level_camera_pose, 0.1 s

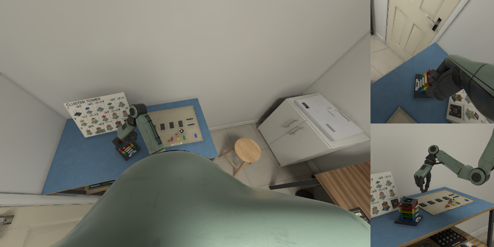R -348 739 333, 0 100 0, -93 1 -37, 4, tips 19 39 148, 21 70 151, 8 54 76, -13 52 67. Base. Camera 941, 0 85 53, 100 0 0
R413685333500600500407501463004t500500500i500500500m500500500r500500500 B500500500

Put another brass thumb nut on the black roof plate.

R403683329500600500414500449000t501513496i502487496
